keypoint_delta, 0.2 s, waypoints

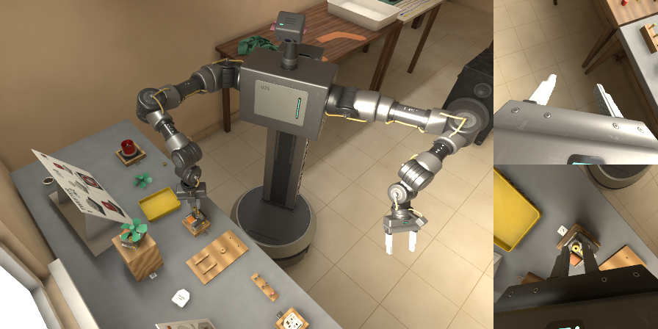R -198 1118 804, 0 100 0, 100 0 10, 24. L 551 1060 585, 8 82 -57, -99 0 -13, 73. Base. Camera 1216, 1 73 68, 100 -1 0

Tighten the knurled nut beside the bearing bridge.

R500482500509499478491499523 L500499500501502500501502501 B500500500
